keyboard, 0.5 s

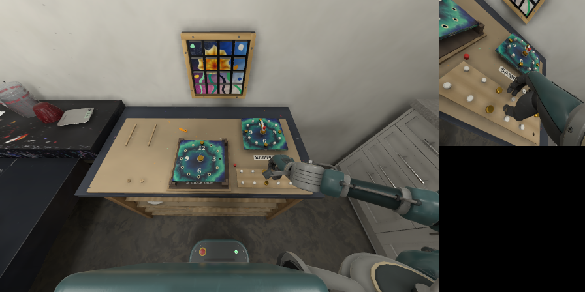R 231 579 278, 0 100 0, 0 0 100, 28, tips 15 25 125, 24 69 126, 7 69 126, -10 40 66, -22 39 59. Base. Head 0 54. Camera 1441, 0 81 59, 100 0 0

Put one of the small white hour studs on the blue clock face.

> d64 f6 s32
